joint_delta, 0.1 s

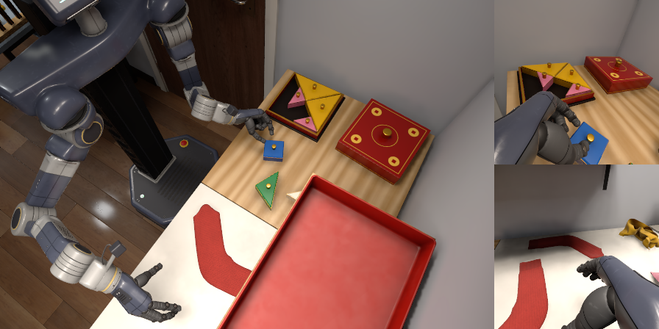R joints 88 63 -63 97 73 -69 38, 500 -421 930, 28 50 -82, 87 -50 0, 96, tips 15 -12 123, 21 106 124, 4 106 125, -13 107 122, -28 104 102. L joints -25 13 -12 117 -51 -101 109, 472 136 864, 70 -13 -70, -18 -98 0, 14, tips 15 -27 124, 15 -67 126, 6 -44 74, -10 -40 66, -21 -39 60. Torso joints 469. Base. Camera 744 -362 1806, -26 35 -90, 85 53 -4

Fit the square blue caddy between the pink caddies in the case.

R500500500500500500500500 L506496505473508527518501t500500500i500500500m500500500r500500500l500500500 B500500500
